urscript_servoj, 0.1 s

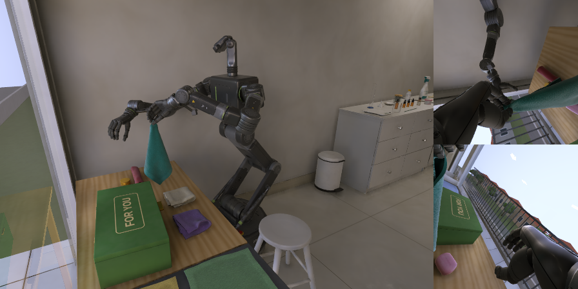R joints 64 21 -48 70 56 -44 -2, 693 -65 984, 35 25 -90, 74 52 43, 46, tips 15 16 125, 21 78 125, 4 77 125, -13 78 122, -28 80 109. L joints 75 44 -57 100 88 -54 -69, 570 104 1087, 73 -16 -66, 20 98 -2, 0, tips 20 -44 122, 20 -60 126, 4 -50 123, -13 -50 121, -28 -53 110. Torso joints 297. Base. Camera 1001 1274 1419, -53 -77 -35, -82 57 -1
servoj([1.1186, 0.3737, -0.8394, 1.2250, 0.9781, -0.7721, -0.0421]) # right
rq_move(132) # right
set_thumb([0.015, 0.016, 0.125]) # right
set_index([0.021, 0.078, 0.125]) # right
set_middle([0.004, 0.077, 0.125]) # right
set_ring([-0.013, 0.078, 0.122]) # right
set_little([-0.028, 0.080, 0.109]) # right
servoj([1.3057, 0.7656, -0.9876, 1.7394, 1.5302, -0.9450, -1.2060]) # left
rq_move(255) # left
set_thumb([0.020, -0.044, 0.122]) # left
set_index([0.020, -0.060, 0.126]) # left
set_middle([0.004, -0.050, 0.123]) # left
set_ring([-0.013, -0.050, 0.121]) # left
set_little([-0.028, -0.053, 0.110]) # left
set_torso([0.297])
set_base([0.000, 0.000, 0.0000])

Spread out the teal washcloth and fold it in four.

servoj([1.1187, 0.3733, -0.8395, 1.2238, 0.9785, -0.7717, -0.0429]) # right
rq_move(133) # right
set_index([0.021, 0.077, 0.125]) # right
set_middle([0.004, 0.078, 0.125]) # right
servoj([1.2839, 0.7802, -0.9804, 1.7617, 1.5135, -0.9103, -1.2534]) # left
set_thumb([0.019, -0.066, 0.110]) # left
set_index([0.020, -0.039, 0.118]) # left
set_middle([0.005, -0.048, 0.122]) # left
set_base([0.000, 0.000, -0.0001])
